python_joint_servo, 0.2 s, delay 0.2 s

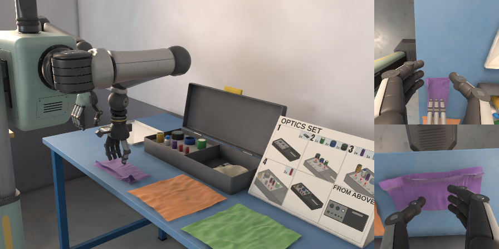R joints 93 9 -111 115 -69 -6 105, 365 2 55, -1 2 -100, 1 100 2, 45, tips 0 -32 145, 23 30 147, 0 31 147, -23 31 147. L joints 111 52 -117 139 -73 1 -9, 362 227 141, 0 0 -100, 100 -5 0, 52, tips 0 35 145, 23 -34 147, 0 -34 147, -23 -34 147. Torso joints 794. Base. Camera -431 -1202 647, 66 69 -30, 72 -69 2
right.servo_j([1.618, 0.161, -1.935, 2.014, -1.209, -0.107, 1.838])
right.gripper.move(0.045)
right.move_thumb(0.000, -0.032, 0.145)
right.move_index(0.023, 0.030, 0.147)
right.move_middle(0.000, 0.031, 0.147)
right.move_ring(-0.023, 0.031, 0.147)
left.servo_j([1.942, 0.902, -2.046, 2.418, -1.280, 0.019, -0.160])
left.gripper.move(0.052)
left.move_thumb(0.000, 0.035, 0.145)
left.move_index(0.023, -0.034, 0.147)
left.move_middle(0.000, -0.034, 0.147)
left.move_ring(-0.023, -0.034, 0.147)
torso.move(0.794)
base.move(0.000, 0.000, 0.000)

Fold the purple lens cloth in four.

right.servo_j([1.574, 0.154, -1.966, 2.004, -1.190, -0.159, 1.832])
left.move_thumb(0.000, 0.036, 0.145)
